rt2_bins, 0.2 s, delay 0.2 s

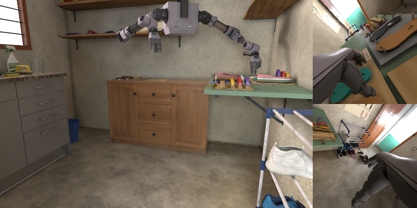R 412 -310 1102, 0 0 -100, 100 0 0, 96, tips 15 -12 123, 26 105 124, 5 106 125, -16 106 122, -40 102 103. L 382 510 938, 2 0 -100, -88 48 -2, 79, tips 15 0 125, 25 -94 126, 5 -94 126, -11 -40 66, -27 -37 59. Base. Camera 1883 -654 1049, -95 22 -22, 22 97 0

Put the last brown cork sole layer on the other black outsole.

0 128 128 128 128 128 128 0 128 128 128 128 128 128 128 128 128 128 128 128 128 128 128 131 165 128 126 129 130 44 128 128 128 128 128 128 128 128 128 128 128 128 128 128 128 128 128 128
